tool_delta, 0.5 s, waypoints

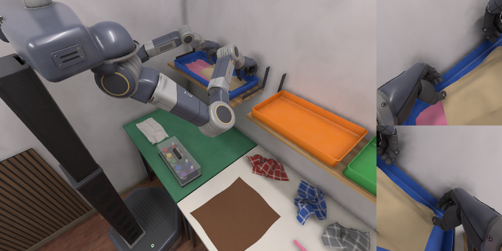R 243 490 843, 19 96 20, 69 -28 67, 26, tips 15 26 124, 21 67 125, 4 67 125, -12 67 122, -28 69 109. L 124 484 1010, 24 96 14, -84 28 -46, 25, tips 15 -27 125, 21 -67 125, 4 -67 125, -13 -67 122, -27 -69 109. Base. Camera 915, -4 69 72, 100 6 0

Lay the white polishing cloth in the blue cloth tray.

R504494452500500500501t500499500i500501500m500500500r500500500l500500501 L502507455500500500499t500500500i500500500m500500500r500500500l499500501 B500500500
